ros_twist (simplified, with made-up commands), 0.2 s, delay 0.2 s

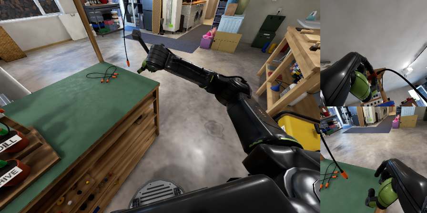R 630 -36 205, 45 54 -71, 77 -64 0, 20, tips 17 22 107, 17 71 108, 6 43 74, -10 41 66, -22 39 59. L 712 102 669, 100 -1 -1, -1 0 -100, 1, tips 19 -35 106, 19 -57 107, 7 -45 63, -10 -43 56, -22 -42 51. Base. Camera 101 -17 489, 65 -14 -74, -21 -98 0

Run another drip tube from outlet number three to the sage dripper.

right_twist: {linear: {x: 0.000, y: 0.000, z: 0.000}, angular: {x: 0.00, y: 0.00, z: 0.00}}
right_gripper: {position: 0.020}
right_thumb: {thumb_x: 0.000, thumb_y: 0.000, thumb_z: 0.000}
right_index: {index_x: 0.000, index_y: 0.000, index_z: 0.000}
right_middle: {middle_x: 0.000, middle_y: 0.000, middle_z: 0.000}
right_ring: {ring_x: 0.000, ring_y: 0.000, ring_z: 0.000}
right_little: {little_x: 0.000, little_y: 0.000, little_z: 0.000}
left_twist: {linear: {x: 0.000, y: 0.000, z: 0.000}, angular: {x: 0.00, y: 0.00, z: 0.00}}
left_gripper: {position: 0.000}
left_thumb: {thumb_x: 0.000, thumb_y: 0.000, thumb_z: 0.000}
left_index: {index_x: 0.000, index_y: 0.000, index_z: 0.000}
left_middle: {middle_x: 0.000, middle_y: 0.000, middle_z: 0.000}
left_ring: {ring_x: 0.000, ring_y: 0.000, ring_z: 0.000}
left_little: {little_x: 0.000, little_y: 0.000, little_z: 0.000}
cmd_vel: {linear: {x: 0.000, y: 0.000}, angular: {z: 0.00}}
